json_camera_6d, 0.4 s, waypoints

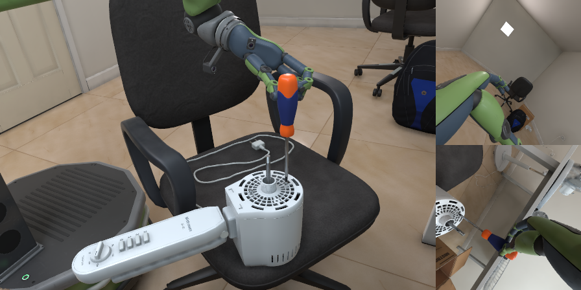R 87 -94 564, 6 65 -76, 99 8 14, 21, tips 27 49 145, 24 87 145, 5 82 147. L -296 -662 1098, 98 21 0, -13 62 -77, 118, tips 15 27 141, 23 -110 144, 6 -110 144. Camera 987, -10 -85 -52
{"right": {"position": [0.087, -0.094, 0.564], "rotation": [-0.154, 0.760, 0.632, 0.986, 0.081, 0.144], "gripper": 0.021, "thumb": [0.027, 0.049, 0.145], "index": [0.024, 0.087, 0.145], "middle": [0.005, 0.082, 0.147]}, "left": {"position": [-0.296, -0.662, 1.098], "rotation": [0.159, -0.757, -0.634, -0.133, 0.620, -0.773], "gripper": 0.118, "thumb": [0.015, 0.027, 0.141], "index": [0.023, -0.110, 0.144], "middle": [0.006, -0.110, 0.144]}}

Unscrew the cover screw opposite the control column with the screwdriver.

{"right": {"position": [0.084, -0.086, 0.566], "rotation": [-0.189, 0.802, 0.567, 0.926, -0.047, 0.375], "gripper": 0.006, "thumb": [0.028, 0.089, 0.131], "index": [0.023, 0.063, 0.142], "middle": [0.006, 0.066, 0.142]}, "left": {"position": [-0.295, -0.662, 1.098], "rotation": [0.158, -0.756, -0.635, -0.132, 0.621, -0.773], "gripper": 0.118, "thumb": [0.015, 0.027, 0.141], "index": [0.023, -0.110, 0.144], "middle": [0.006, -0.110, 0.144]}}
